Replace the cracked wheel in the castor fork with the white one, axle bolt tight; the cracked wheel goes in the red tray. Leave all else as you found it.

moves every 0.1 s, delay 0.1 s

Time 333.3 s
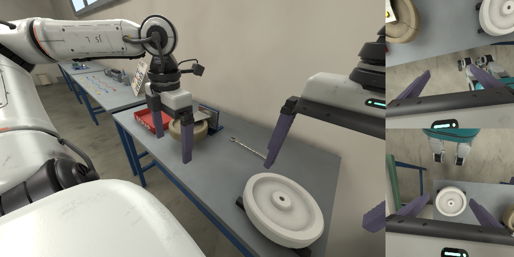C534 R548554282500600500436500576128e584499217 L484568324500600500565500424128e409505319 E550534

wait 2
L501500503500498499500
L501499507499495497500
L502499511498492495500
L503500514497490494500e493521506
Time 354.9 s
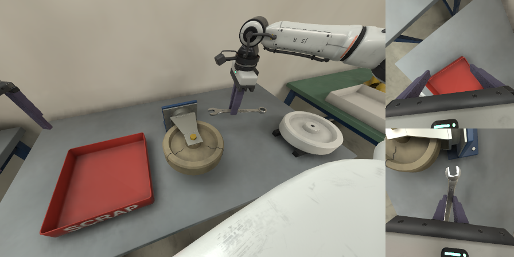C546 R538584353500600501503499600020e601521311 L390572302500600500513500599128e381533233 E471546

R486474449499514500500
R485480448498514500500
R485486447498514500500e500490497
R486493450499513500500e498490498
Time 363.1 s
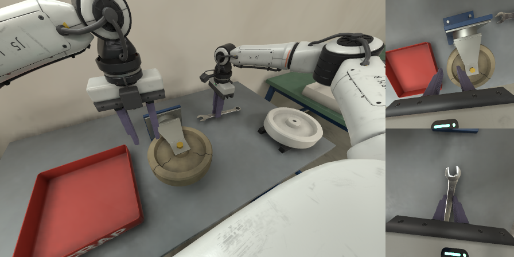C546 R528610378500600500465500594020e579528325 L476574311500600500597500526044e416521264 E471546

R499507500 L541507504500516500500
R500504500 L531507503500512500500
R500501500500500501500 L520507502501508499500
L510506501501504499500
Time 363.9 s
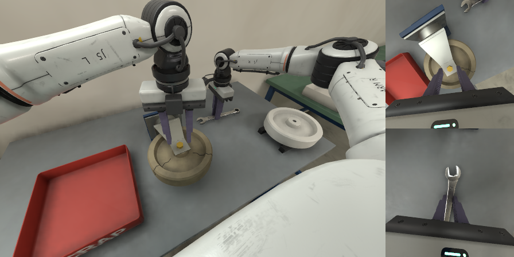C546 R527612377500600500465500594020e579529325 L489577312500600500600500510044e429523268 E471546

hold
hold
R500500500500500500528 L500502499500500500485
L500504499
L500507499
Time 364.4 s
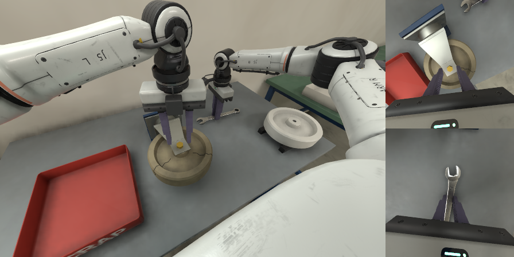C546 R527612377500600500465500594020e579529325 L489578312500600500600500510036e429523268 E471546

L500508499
L500509499
L501508500
L500505500
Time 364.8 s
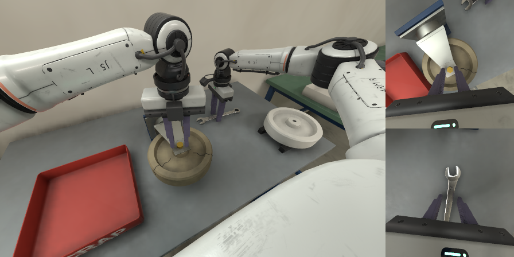C546 R527612377500600500465500594048e579529325 L489582311500600500600500510029e428525269 E471546

L500503500500499500471
hold
hold
hold
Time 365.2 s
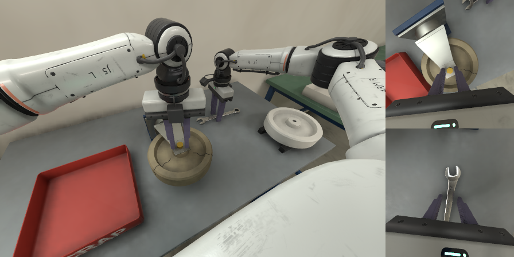C546 R527612377500600500465500594048e579529325 L489583311500600500599500510028e428525269 E471546

hold
hold
R500499500 L500500500500497500500
R500496500 L500500500500482500500
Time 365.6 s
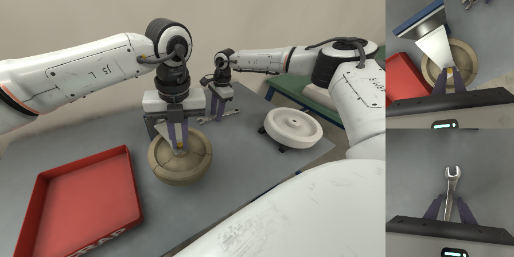C546 R527612377500600500465500594048e579529325 L489583311500600500599500512018e428525269 E471546

R500492500 L500500500500465500500
R500484500 L500500500500453500500
R501477499500501500500 L500500500500445500500
R502472495500506500500e506487496 L500500500500442500500
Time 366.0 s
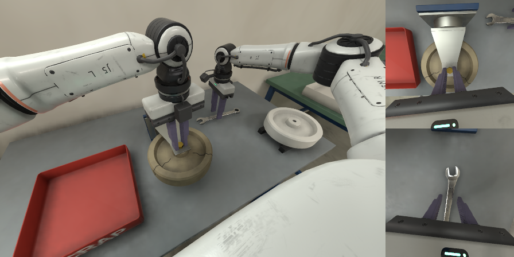C546 R528605377499600500465500594048e580527324 L489583311500600500570500571018e428524268 E471546

R504470491500512500540e509483494 L500500500500442500500
R507471485500519500540e514485492 L499500500500441500500
R510472479499526500540e519490490 L499500500500441500500
R513475474499533500540 L499500500500442500500
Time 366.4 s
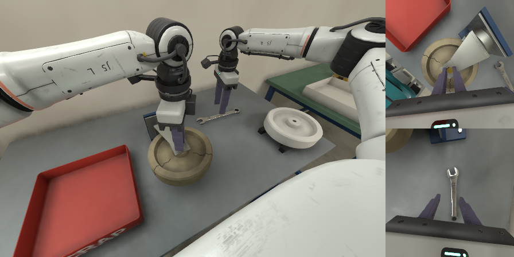C546 R530592371499600500493500600082e586521320 L489583312500600500488500599018e428522268 E471546

R513477470499538500540 L499500499500442500500
R514477468499541499528 L499500499500441500500
R515477467499542499500 L499500499500441500500
R514479467499540500500 L500500499500442500500
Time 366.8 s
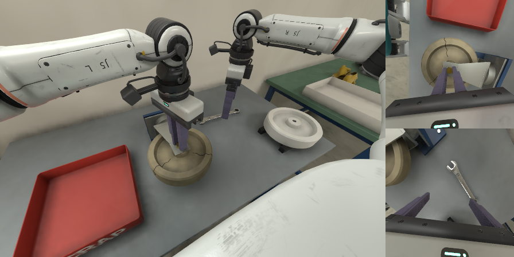C546 R537582357500600501551500586128e598519313 L489583312500600500415500553018e428520268 E471546

R513481470499537500500e520499484 L500500499500442500500
R511484475499532500500e515498487 L500500499500441500500
R509487480499525500500 L500500499500441500500
R506491486499517500500 L500500499500442500500
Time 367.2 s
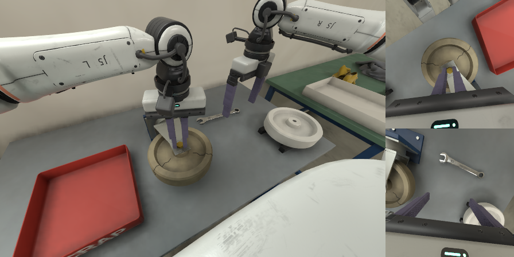C546 R542575346499600501586500552128e606520307 L489583312500600501406500467018e428517267 E471546

R504495492499510500500 L500500499500442500500
R502498497499504499500 L500500499500442500500
R500499499 L500500499500443500500
L500500499500448500500
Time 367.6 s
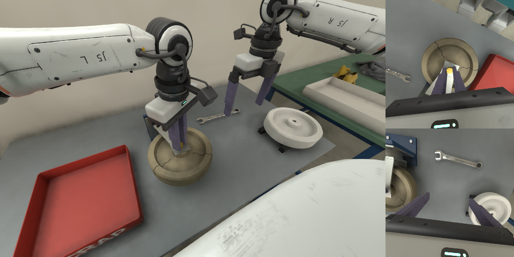C546 R543573344500600500590500544128e607520306 L489583312500600500466500406018e429513266 E471546

L500500499500457500514
L500500499500475500511
hold
L501500500500499500500
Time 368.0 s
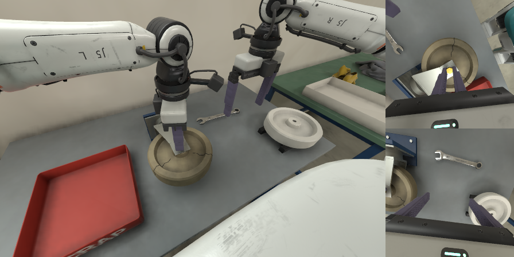C546 R543573344500600500590500544128e606520306 L489583311500600500506500400032e430511266 E471546

L500500501
hold
hold
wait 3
L500500500500521500500
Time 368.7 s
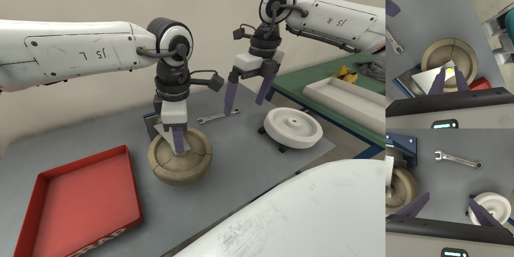C546 R543573344500600500590500544128e606520306 L489583311500600500506500400029e430511266 E471546

L500500500500543500500
L500500500500553500500
L500500500500557500500
L500500500500558500500
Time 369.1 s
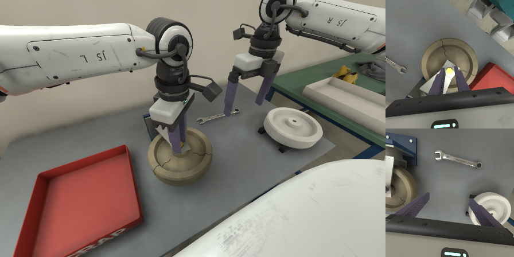C546 R543573344500600500590500544128e606520306 L489583311500600500446500416029e429515267 E471546

L500500500500559500500
L500500500500559500500
L500500500500558500500
L500500500500558500500
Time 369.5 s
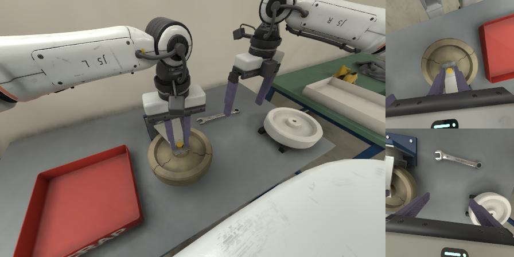C546 R543573344500600500590500544128e606520306 L489583311500600500400500490029e428518267 E471546

L500500500500559500500
L501501500500559500500
L501501500500558500500
L500500500500558500500
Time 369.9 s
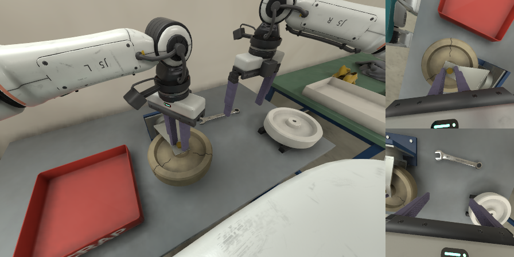C546 R543573344500600500590500544128e606520306 L489583311500600500438500579029e428521268 E471546

L500500500500559500500
L500500500500559500500
L500500500500558500500
L500500500500558500500
